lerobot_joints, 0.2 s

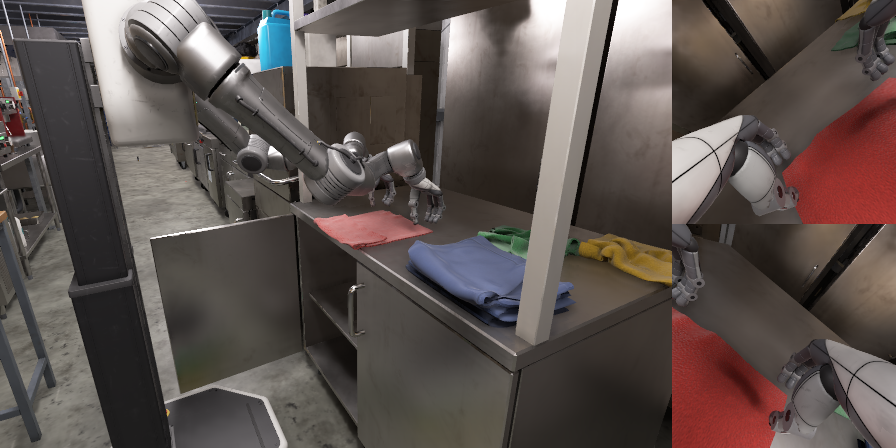R joints 43 15 -42 66 17 -62 42, 762 -97 904, -5 0 -100, 100 8 -5, 41, tips 14 23 134, 25 80 136, 7 80 135, -11 80 131. L joints 38 12 -30 69 13 -65 31, 755 132 905, -6 0 -100, -99 9 6, 40, tips 14 -23 134, 25 -79 135, 6 -79 135, -11 -79 132. Torso joints 892. Base. Camera 15 -986 1280, 42 85 -32, 89 -45 -2
{"right_j1.pos": 42.6, "right_j2.pos": 14.7, "right_j3.pos": -42.4, "right_j4.pos": 66.2, "right_j5.pos": 17.1, "right_j6.pos": -62.3, "right_j7.pos": 42.2, "right_grip.pos": 39, "right_thumb_x.pos": 14.0, "right_thumb_y.pos": 22.5, "right_thumb_z.pos": 133.9, "right_index_x.pos": 24.9, "right_index_y.pos": 79.6, "right_index_z.pos": 135.5, "right_middle_x.pos": 6.6, "right_middle_y.pos": 79.7, "right_middle_z.pos": 135.5, "right_ring_x.pos": -11.4, "right_ring_y.pos": 80.1, "right_ring_z.pos": 131.2, "left_j1.pos": 37.8, "left_j2.pos": 12.1, "left_j3.pos": -30.3, "left_j4.pos": 68.7, "left_j5.pos": 12.7, "left_j6.pos": -64.8, "left_j7.pos": 31.3, "left_grip.pos": 39, "left_thumb_x.pos": 14.0, "left_thumb_y.pos": -22.6, "left_thumb_z.pos": 133.9, "left_index_x.pos": 24.9, "left_index_y.pos": -78.8, "left_index_z.pos": 134.9, "left_middle_x.pos": 6.5, "left_middle_y.pos": -79.2, "left_middle_z.pos": 135.3, "left_ring_x.pos": -11.2, "left_ring_y.pos": -79.5, "left_ring_z.pos": 131.5, "t1.pos": 892.2, "forward.pos": 0.0, "left.pos": 0.0, "turn_left.pos": 0.0}

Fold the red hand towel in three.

{"right_j1.pos": 43.2, "right_j2.pos": 13.6, "right_j3.pos": -42.9, "right_j4.pos": 62.5, "right_j5.pos": 17.1, "right_j6.pos": -60.1, "right_j7.pos": 41.9, "right_grip.pos": 40, "right_thumb_x.pos": 13.9, "right_thumb_y.pos": 22.4, "right_thumb_z.pos": 133.9, "right_index_x.pos": 24.9, "right_index_y.pos": 79.6, "right_index_z.pos": 135.5, "right_middle_x.pos": 6.6, "right_middle_y.pos": 79.7, "right_middle_z.pos": 135.5, "right_ring_x.pos": -11.3, "right_ring_y.pos": 80.1, "right_ring_z.pos": 131.1, "left_j1.pos": 38.4, "left_j2.pos": 11.4, "left_j3.pos": -30.9, "left_j4.pos": 65.0, "left_j5.pos": 12.5, "left_j6.pos": -62.5, "left_j7.pos": 31.2, "left_grip.pos": 38, "left_thumb_x.pos": 14.1, "left_thumb_y.pos": -23.1, "left_thumb_z.pos": 133.9, "left_index_x.pos": 24.8, "left_index_y.pos": -78.8, "left_index_z.pos": 134.9, "left_middle_x.pos": 6.4, "left_middle_y.pos": -79.3, "left_middle_z.pos": 135.3, "left_ring_x.pos": -11.2, "left_ring_y.pos": -79.5, "left_ring_z.pos": 131.5, "t1.pos": 892.2, "forward.pos": -0.2, "left.pos": 0.1, "turn_left.pos": 0.0}
